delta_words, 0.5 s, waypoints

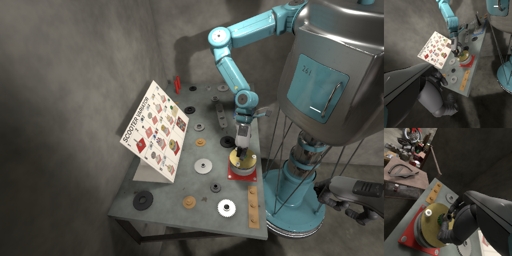R 131 655 510, 0 100 1, -35 1 -94, 15, tips 17 26 106, 17 68 108, 7 43 74. L 269 474 194, 0 100 0, 71 0 -70, 14, tips 17 -27 106, 17 -68 108, 6 -44 74. Base. Camera 757, -8 69 72, 99 12 0

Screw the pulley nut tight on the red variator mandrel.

R left 1 up 2 near 4 tipnear 1 ccw 37 open 1t499499500i500500500m500500500 L near 1 open 1t499500500i500500500m500500500 B500500500
